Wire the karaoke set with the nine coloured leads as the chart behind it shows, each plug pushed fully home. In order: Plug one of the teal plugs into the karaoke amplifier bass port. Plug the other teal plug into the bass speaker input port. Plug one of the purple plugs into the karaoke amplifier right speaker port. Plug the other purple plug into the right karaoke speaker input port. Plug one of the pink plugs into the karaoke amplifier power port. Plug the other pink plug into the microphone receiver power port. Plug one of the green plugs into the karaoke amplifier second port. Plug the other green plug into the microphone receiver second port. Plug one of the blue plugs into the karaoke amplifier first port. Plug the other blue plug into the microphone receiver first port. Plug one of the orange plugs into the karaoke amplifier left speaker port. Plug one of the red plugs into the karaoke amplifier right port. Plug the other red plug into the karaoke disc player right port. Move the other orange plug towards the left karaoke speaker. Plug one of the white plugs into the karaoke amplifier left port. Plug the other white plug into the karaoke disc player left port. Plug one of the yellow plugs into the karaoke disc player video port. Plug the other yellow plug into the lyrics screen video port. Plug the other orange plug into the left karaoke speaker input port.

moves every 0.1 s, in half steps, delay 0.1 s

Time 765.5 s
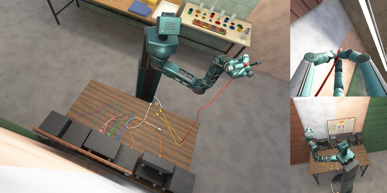C562 R612608348462423449432486572006t500487651i508505650m489506651e622716390

hold
hold
hold
hold
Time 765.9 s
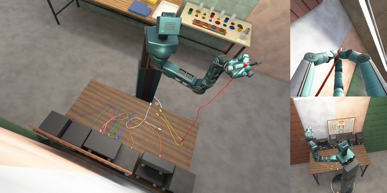C562 R612608348462423449432486572006t500487651i508505650m489506651e622716390

hold
hold
hold
hold
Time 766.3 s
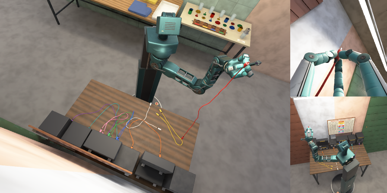C562 R612608348462423449432486572006t500487651i508505650m489506651e622716390

hold
hold
hold
hold
